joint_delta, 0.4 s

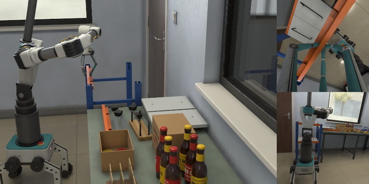R joints 122 31 -91 113 -72 92 72, 440 -21 892, -1 0 -100, -99 -17 1, 9, tips 0 -19 198, 3 5 196, -5 5 196. Torso joints 173. Base. Camera 780 -2382 1620, 0 94 -34, 100 0 -1

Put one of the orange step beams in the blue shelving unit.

R495501485508487484502540t500548476i481467483m520468483 T499
